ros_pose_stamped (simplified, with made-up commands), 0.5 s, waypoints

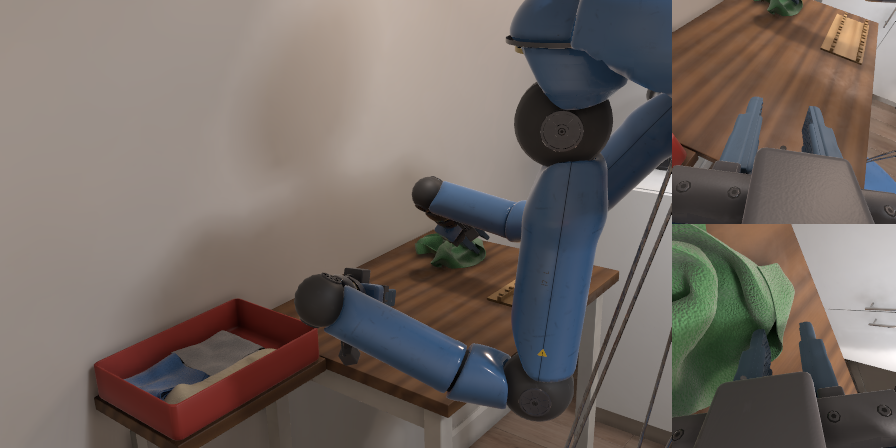R 606 -376 43, -7 -72 -69, -24 -66 71, 29. L 434 171 150, 31 -87 -37, -94 -33 0, 39. Base. Camera -381 1066 702, 67 -66 -33, -72 -70 -5
right_pose: {position: {x: 0.6058, y: -0.3760, z: 0.0431}, orientation: {x: 0.911, y: -0.124, z: 0.014, w: 0.393}}
right_gripper: {position: 0.0290}
left_pose: {position: {x: 0.4345, y: 0.1710, z: 0.1496}, orientation: {x: 0.676, y: -0.478, z: 0.458, w: 0.323}}
left_gripper: {position: 0.0388}
base: {forward: 0.0000, left: 0.0000, turn_left: 0.000}

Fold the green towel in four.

right_pose: {position: {x: 0.6015, y: -0.3802, z: 0.0431}, orientation: {x: 0.899, y: -0.147, z: 0.110, w: 0.398}}
left_pose: {position: {x: 0.4346, y: 0.1702, z: 0.1498}, orientation: {x: 0.676, y: -0.478, z: 0.458, w: 0.323}}
base: {forward: 0.0001, left: -0.0003, turn_left: 0.000}
